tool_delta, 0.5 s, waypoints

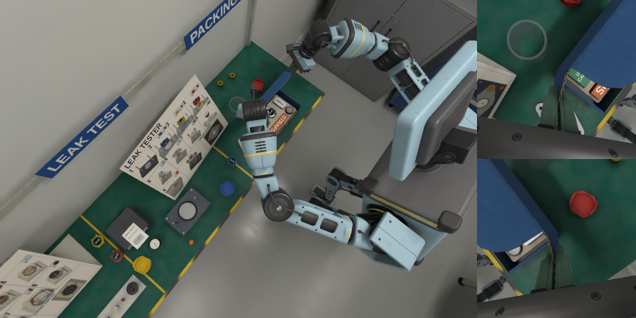R 268 854 605, -31 94 -14, -44 -1 90, 1. L 104 854 400, 7 94 33, 97 1 -23, 1. Base. Camera 1003, 6 97 25, 100 -6 0

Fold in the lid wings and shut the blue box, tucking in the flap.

R502484501482502541499 L502516501518501458499 B500500500
